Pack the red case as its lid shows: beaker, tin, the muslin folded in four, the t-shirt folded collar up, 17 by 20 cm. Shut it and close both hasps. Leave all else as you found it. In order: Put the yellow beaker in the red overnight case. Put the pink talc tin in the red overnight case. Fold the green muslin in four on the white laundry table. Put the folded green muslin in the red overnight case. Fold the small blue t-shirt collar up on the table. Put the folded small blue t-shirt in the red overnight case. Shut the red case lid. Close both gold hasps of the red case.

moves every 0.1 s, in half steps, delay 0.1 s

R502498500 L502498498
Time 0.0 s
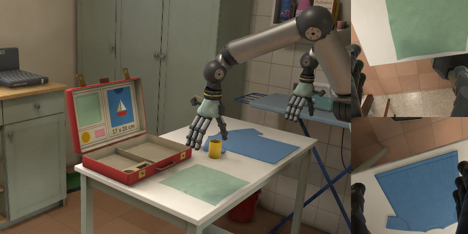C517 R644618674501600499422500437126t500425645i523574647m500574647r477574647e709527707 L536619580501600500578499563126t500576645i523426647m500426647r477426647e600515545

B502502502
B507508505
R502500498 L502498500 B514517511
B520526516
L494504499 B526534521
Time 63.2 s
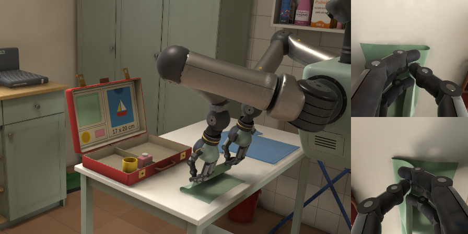C517 R562651613476596518575530441000t500492645i523494643m500510648r477500645e607540653 L529651571477596518424471559000t500508645i523505644m500491649r477502645e503545512

R526530478507500507500 L525530476505500507500
R522530482505500505500 L520528481505500507500
R517524487503500505500 L515524486
R514518492504500503500 L512520490503500505500e503514517
R511514494504500503500 L509514494
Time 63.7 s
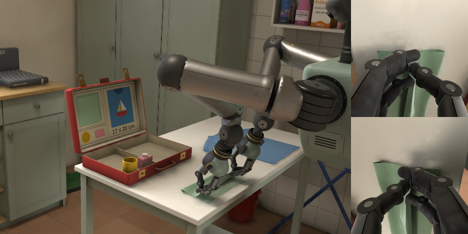C517 R568659608471593522574536443000t500492645i523494643m500510648r477500645e600546649 L534659567471593522426464557000t500508645i523505644m500491649r477502645e504551518

L505506495
hold
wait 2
Rt500511495i500503501m500491497r500500499 Lt500489494i500497501m500510496r500500499
Rt500498498i500515503m500502499r500511502 L502498498t500502498i500485503m500499498r500488501
R504500499t500483499i500529503m500514499r500519501 Lt500516499i500478502m500487498r500479501
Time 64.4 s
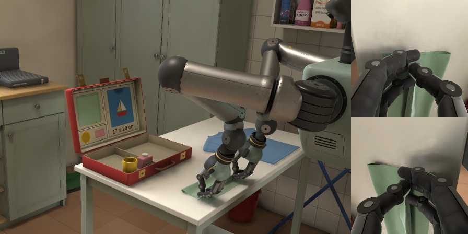C517 R568660608470593523573538443000t500492645i523495644m500510648r477500645e599547648 L535660566471593523427463557000t500508645i523504644m500491649r477501645e504552518

Rt500478500i500531502m500518499r500522501 Lt500522500i500475502m500483498r500474501
R502498498t500479501m500517500r500517501 Lt500521501m500483500
Rt500488500m500509500r500514501 Lt500513500i500485501m500489500r500486500
Lt500506500r500493500
Lt500502500
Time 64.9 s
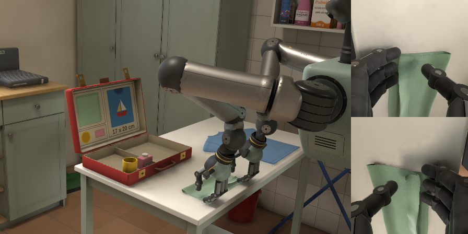C517 R569660608470593523573538443038t500472645i523527646m500527647r477525647e599547648 L535660566471593523427463557038t500529645i523476647m500473647r477474646e504552518

Rt500499500
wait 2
L504498499
R502498498
R505496497498502498500 L505496497498500498500
R505492497497500495500 L505492497
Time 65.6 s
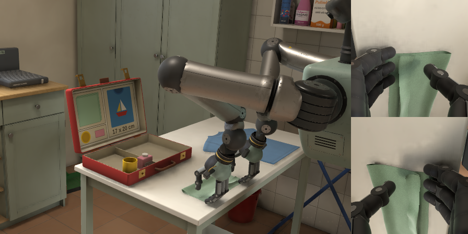C517 R569660607470593523573538443039t500471645i523528646m500528647r477528647e599547648 L536660566471593523427463557040t500530645i523472647m500472647r477472646e504551518

R502490498496500497500 L502490498496500497500
R502488498496500497500 L502488498495500495500
R502484498495500495500 L502484500495500493500
R500478500493500493500 L500478500495500493500
R498472502492500490500 L500470502494500491500
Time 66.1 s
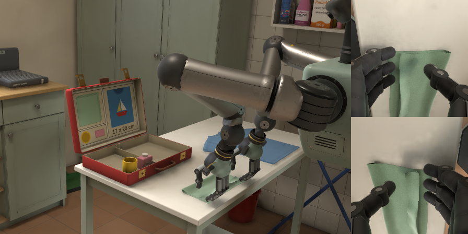C517 R569657607475595519575532442039t500471645i523528646m500528647r477528647e603543651 L536657566475595519425469558040t500530645i523472647m500472647r477472646e504548515

R498468502492500490500 L499468504492500490500
R498468502494500491500 L497468504494500491500
R498474502495500493500 L498474502495500493500
R500480500497500495500 L500480500495500495500
R500486498496500497500 L502486500
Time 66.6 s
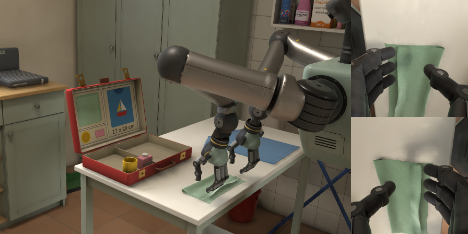C517 R569650608483597514577522440039t500471645i523528646m500528647r477528647e608538653 L535650566483597514423478560040t500530645i523472647m500472647r477472646e504543510

R502494500
hold
hold
hold
hold
R498498502500500498500t500502500i500499500m500498500r500498500 L500498502498500498500t500498500i500502500m500502500r500501500
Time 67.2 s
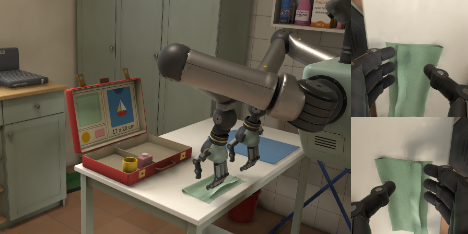C517 R568649608483598513577521440039t500471645i523528646m500528647r477528647e609538654 L535649566483598513423479560040t500530645i523472647m500472647r477472646e504542510

R493498507498500498500t500505500i500496500m500495500r500495500 L495498507t500495500i500505500m500505500r500504500
R488500512496500497500 L487500514499500496500
R485502515495500495500t500501500i500499500m500499500r500499500e507500505 L485502515497500495500t500499500i500501500m500501500r500501500
R480502519495500493500t500504499i500498500m500498499r500498499 L482502521495500493500t500496499i500502499m500502499r500502500
R476504522495500493500t500501500i500499500m500499500r500499500 L479504525493500493500t500499500i500501500m500501500r500501500
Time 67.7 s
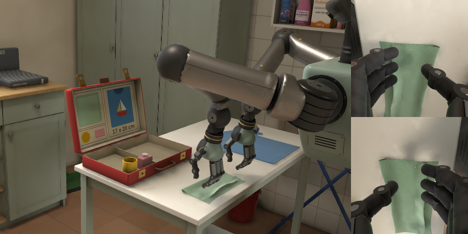C517 R565649611488599510578516439032t500474645i523525646m500524647r477524647e610538655 L532649570488599510422484561033t500526645i523476647m500476647r477475646e503543510

R475508524493500493500t500502500i500499500 L477506526491500492500t500498500r500501500
R477510524492500490500t500505499i500498500m500497500r500497500 L477508526494500491500t500494499i500503500m500503500r500502500e503502515
R478512522492500490500t500500501i500499500m500500501r500499500 L477512524494500491500t500500501i500501500m500501500e503506517
R478516518494498491500t500499500m500501500 L478516520494500491500t500501500
R483520517493500493500m500501500r500501500 L483522517494500491500i500499500m500499500
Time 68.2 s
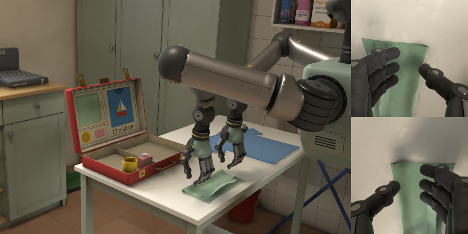C517 R558653617497600503579504439028t500477645i523523646m500522647r477522647e609541655 L525652577497600503421496562028t500523645i523478647m500478646r477477646e504545514

R487526514493500493500 L485526514493500493500
R490530512495500493500t500499500 L488528510493500493500
R492530509497500495500 L492530509495500495500
R497528504496500497500 L495528503
R502522500 L500524500498500498500
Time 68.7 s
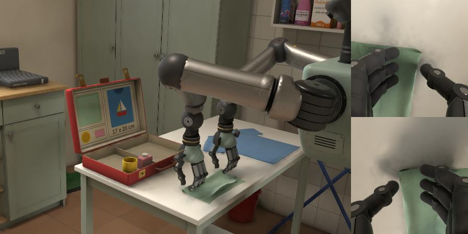C517 R555661620503600498579496438029t500475645i523523646m500523647r477523647e607548655 L522661580502600498421503562030t500525645i523477647m500477646r477477646e504551519

R502516498 L502518498
R502512498500500500500 L502512498
hold
R502504498 L502504498
hold
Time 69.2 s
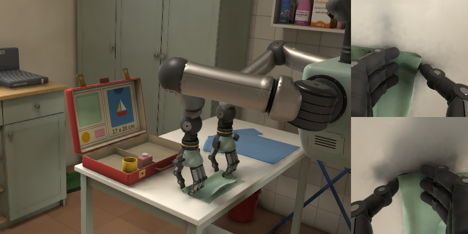C517 R555663620503600498579496439029t500476644i523523646m500523646r477523647e606549655 L522663580503600498421504562030t500524644i523477647m500477646r477477646e504552520

Rt500500501m500501500 Lt500500501
Ri500499500m500499500r500498500 Li500502500m500501500r500501500
Rt500504500i500496500m500495500r500495500 L502504498500500500500t500496500i500505500m500505500r500504500
R502504498500500500500 Lt500496500
Rt500504500i500496500r500495500 L503504496500500500500t500496500i500505500m500505500r500504500
Rt500504500i500496500m500495500r500495500 L505504497t500496500i500505500m500505500r500504500
Rt500504500i500496500r500495500 Lt500496500i500505500m500505500r500504500
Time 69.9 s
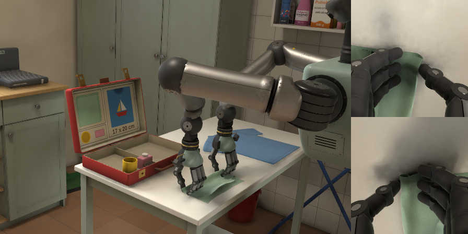C517 R555663620502600498579497439021t500479645i523519646m500518646r477517647e606549655 L522663580502600498421503561021t500521645i523483647m500482646r477482646e504552519

Rt500504500i500496500m500496500r500495500 Lt500496500i500505500r500504500
Rt500504500i500496500m500496500r500495500 Lt500496500i500505500m500504500r500504500
Rt500504500i500496500m500496500r500495500 Lt500496500i500505500m500504500r500504500
Rt500504500i500496500m500496500r500495500 Lt500496500i500505500m500504500r500504500
Rt500504500i500496500m500496500r500495500 Lt500496500i500505500m500504500r500504500
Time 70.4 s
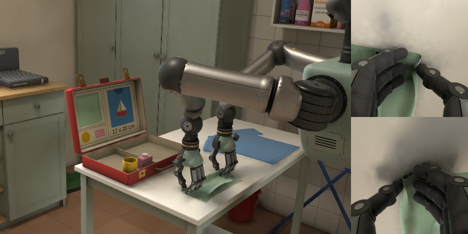C517 R555663620502600498579497439011t500483645i523513646m500512646r477510647e606549655 L522663580502600498421503561012t500518645i523490647m500488646r477487646e504552519

Rt500504500i500496500m500496500r500495500 Lt500496500i500505500m500505500r500504500
Rt500504500i500496500m500496500r500495500 Lt500496500i500505500r500504500
Rt500504500i500496500m500496500r500495500 Lt500495500i500506500m500505500r500504500
Rt500504500i500496500r500495500 Lt500495500i500506500m500505500r500504500
Rt500504500i500496500m500496500r500495500 Lt500495500m500505500r500504500
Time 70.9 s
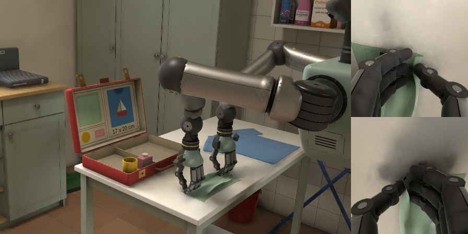C517 R555663620502600498579497439002t500487645i523508646m500507646r477504647e606549655 L522663580502600498421503561004t500514645i523496647m500493647r477493646e504552519

Rt500504500i500495500 Lt500495500m500505500r500504500
Rt500505500i500495500m500496500 Lt500494499m500506499r500504500
Rt500501500i500495500m500495500 Lt500493499r500505500
Rt500503498i500499499m500498499 Lt500493499m500505499
Rt500509496i500497498m500495498r500495498 Lt500495498i500502499m500503499r500501500
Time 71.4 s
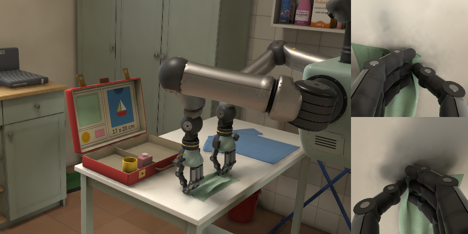C517 R555663620502600498579497439001t500487646i523502646m500506647r477501647e606549655 L522663580502600498421503561000t500512646i523499647m500495647r477498647e504552519

Rt500514494i500496498m500493497r500493497 Lt500490496i500505498m500507498r500503499
Rt500515494i500495498m500492497r500492497 Lt500485493i500507497m500509496r500505497
Rr500493497 Lt500485493i500506497m500510496
Ri500498499
hold
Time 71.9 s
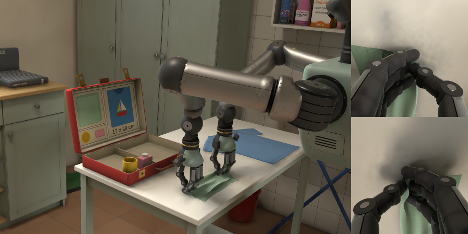C517 R555663620502600497579497439001t500488645i523497644m500507647r477499646e606549655 L522663580503600498421503561000t500508644i523506644m500496647r477503644e504552519

L501506496
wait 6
R504500501502500500500 L501500496
R504494499 L503494494500500502500
R504484499504502503500 L503486494501500504500
R504474499 L505474495503500505500
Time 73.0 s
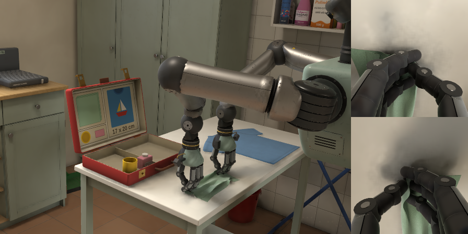C517 R555662620502600499579498438000t500490645i523497644m500508648r477498646e607548655 L522662580501600498421502562000t500506644i523506644m500495648r477503644e504551519

R505466497502500502500 L507466495
R507462495502500502500e508472500 L507462495502500502500
R507462495 L509462494
R509462494 L512462492e500474488
R509462494 L512462490e502474490
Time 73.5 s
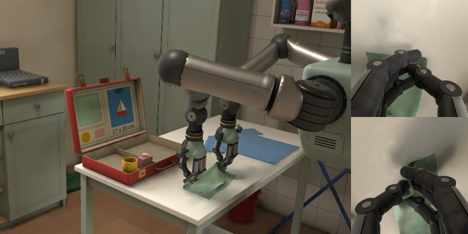C517 R556652619500600500579500438000t500491645i523497644m500509648r477494644e609541655 L524652578500600500421500562000t500505643i523506644m500494649r477504644e504545515

R512462492 L512460490t500496498i500493501m500506496r500496501e502478490
R507460493m500488495 L510462492e502478490
R505460497 L507462495t500499500i500493502m500505497r500495502
R502460498 L502460498t500501500i500495502m500504498r500496502
R504462499 L504460499500500498500
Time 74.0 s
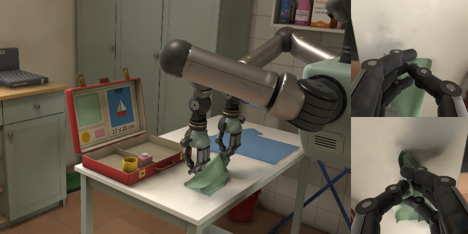C517 R558642618500600500579500438000t500491645i523497644m500509648r477494644e613535655 L525642577500600500421500562000t500506644i523499645m500493648r477499645e505539512

R502460498 L502460498
R502462498 L502460498
R502466498 L502464500
R502472498 L502470500
R500478500 L502480498
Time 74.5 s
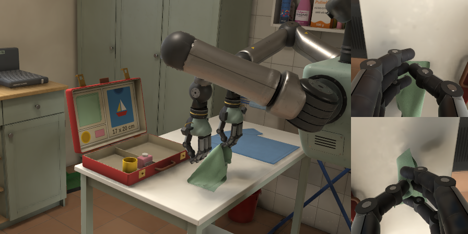C517 R558632618500600500579500438000t500491645i523497644m500509648r477494644e615530655 L526632577500600500421500562000t500507644i523498646m500493648r477498646e506534510

R500484500 L502484498
hold
hold
R502498498 Lt500498500m500505498
hold
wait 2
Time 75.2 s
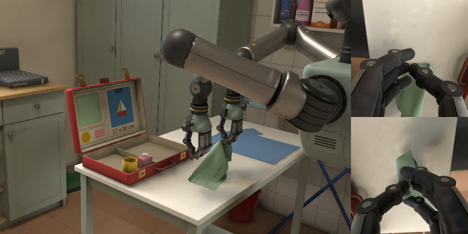C517 R558630618500600500579500438000t500491645i523497644m500509648r477494644e616529655 L526630576500600500421500562000t500507644i523498646m500493648r477498646e506533509

R506504503 L502502502t500501500i500498501m500502499r500498500
R509510508 L502506509t500509500i500489501m500493499r500489501
R512516512 L504510513t500518501i500481501m500486500r500481501
R513520517 L503512517t500519501i500484500m500482499r500484500
R516528521 L504516521i500484500r500484500
R518532524e512516512 L503518525t500508500
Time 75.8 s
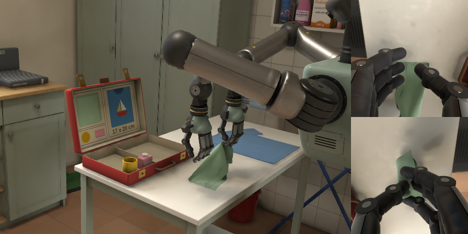C517 R560635621500600500579500438000t500491645i523497644m500509648r477494644e618532658 L526633580500600500421500562024t500522645i523482647m500480647r477482647e507535514

R518534526e512516512 L503520525e508508532
R516536525 L503520525
R509536526 L505520525
R505534529 L503520527
R500532533 L503520527
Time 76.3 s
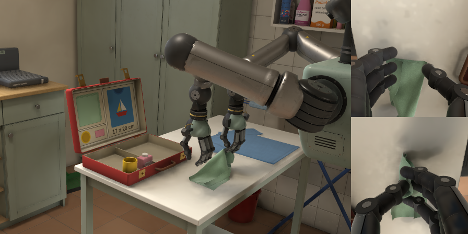C517 R563645629500600500579500438000t500491645i523497644m500509648r477494644e621537661 L527639587500600500421500562035t500527645i523474647m500474646r477474647e508538522

R496532532 L503518527
R492530533 L503518527500500500500
R490528533 L503518527
R487522528 L502516523500500500500
R488518522 L503514517
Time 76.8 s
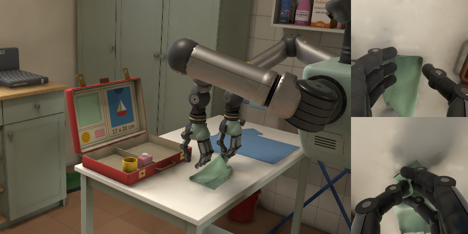C517 R561653638500600500579500438000t500491645i523497644m500509648r477494644e620543662 L527644595501600499421501562035t500527645i523474647m500474646r477474647e510542530

R491512517 L502508513
R494508511 L500504508500500500500
R497504504 L502502502
R500500500
hold
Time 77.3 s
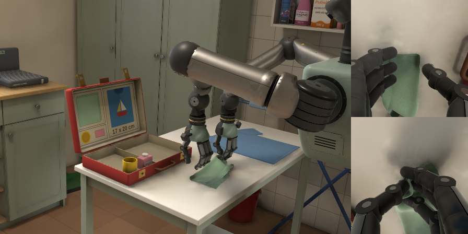C517 R559656641500600500579500438000t500491645i523497644m500509648r477494644e619544662 L527646598501600499421501562035t500527645i523474647m500474646r477474647e511543532

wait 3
R498498498
hold
R501498496
hold
hold
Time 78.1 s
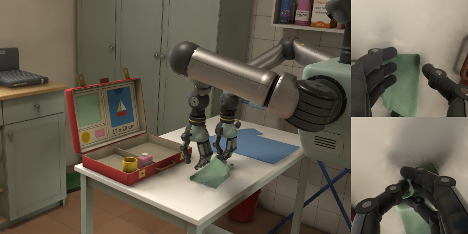C517 R558656641500600500579500438000t500491645i523497644m500509648r477494644e619544662 L527646598501600499421501562035t500527645i523474647m500474646r477474647e511543532

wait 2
L502502500
L505506505
L506510511498500498500
L510514514
L511520516
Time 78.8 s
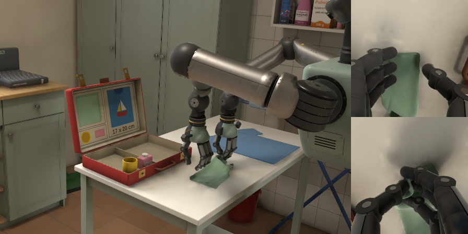C517 R558656641500600500579500438000t500491645i523497644m500509648r477494644e619544662 L528649600502600498421503561035t500527645i523474647m500474646r477474647e512545535

L511524518
L511528518
L509532516500500500500
L508532512
L507532507500500498500
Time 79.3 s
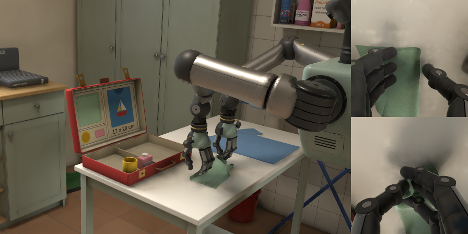C517 R558656641500600500579500438000t500491645i523497644m500509648r477494644e619544662 L530657605502600498421503561035t500527645i523474647m500474646r477474647e515551541

L506528503
L504524501500500500500
L502518500
L502512498
L500506498
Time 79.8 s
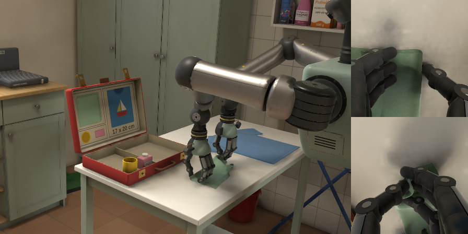C517 R558656641500600500579500438000t500491645i523497644m500509648r477494644e619544662 L531663606503600498421504561035t500527645i523474647m500474646r477474647e516555543

Lt500501500
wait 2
Lt500497500i500504500m500503500r500504500
Lt500496500i500505500m500505500r500505500
Li500505500r500505500
Lt500496500i500505500m500505500r500505500
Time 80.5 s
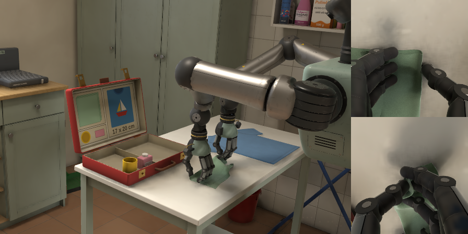C517 R558656641500600500579500438000t500491645i523497644m500509648r477494644e619544662 L531663606503600498421503561031t500525645i523477647m500477646r477477647e516555543

Lt500496500i500505500m500505500r500505500
Lt500496500i500505500r500505500
Lt500496500i500505500m500505500r500505500
Lt500496500i500505500m500505500r500505500
Lt500496500i500505500r500505500
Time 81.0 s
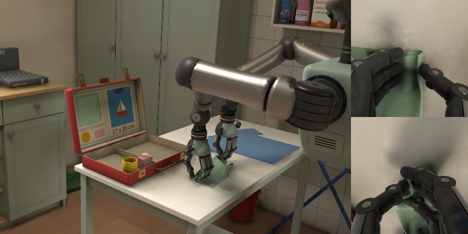C517 R558656641500600500579500438000t500491645i523497644m500509648r477494644e619544662 L531663607503600498421503562020t500521644i523484647m500483646r477483647e516555543

Lt500496500i500505500m500504500r500505500
Lt500496500i500505500m500504500r500505500
Lt500496500i500505500m500504500r500505500
Lt500496500i500505500m500504500r500505500
Lt500496500i500505500m500504500r500505500
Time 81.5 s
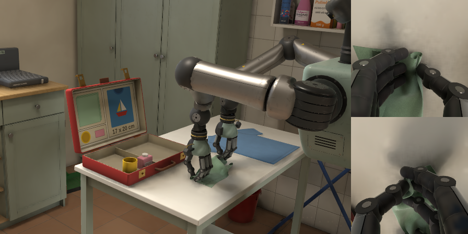C517 R558656641500600500579500438000t500491645i523497644m500509648r477494644e619544662 L531663606503600498421503562010t500517645i523491647m500489646r477490647e516555543

Lt500496500i500505500m500504500r500505500
Lt500496500i500505500m500504500r500505500
Lt500496500i500505500m500504500r500505500
Lt500496500i500504500m500505500r500505500
Lt500495500m500505500
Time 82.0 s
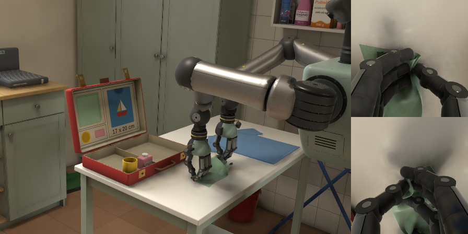C517 R558656641500600500579500438000t500491645i523497644m500509648r477494644e619544662 L531663606503600498421503562003t500514645i523497647m500493647r477496647e516555543

Lt500495500m500506500r500503500
Lt500496499i500502499m500503499r500502499
Lt500491496i500505498m500506497r500505498
Lt500486494i500507497m500509496r500507497
Lt500485493i500507497m500510496r500507497
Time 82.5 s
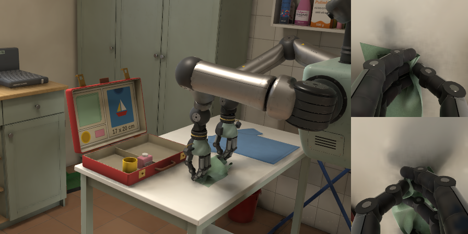C517 R558656641500600500579500438000t500491645i523497644m500509648r477494644e619544662 L531663607503600498421503562001t500512645i523501646m500493647r477501646e516555543

hold
hold
hold
hold
hold
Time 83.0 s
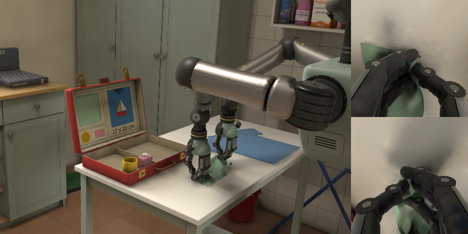C517 R558656641500600500579500438000t500491645i523497644m500509648r477494644e619544662 L531663607503600498421504562001t500512645i523503645m500493647r477503645e516555544

R500494498 L503500494
R502490498 L503494494502500502500
R502484498 L501484494
R504478499 L499474494502500502500
R505474497e505482497 L500466492504500503500e497474495
R505472497e503480496 L500462492
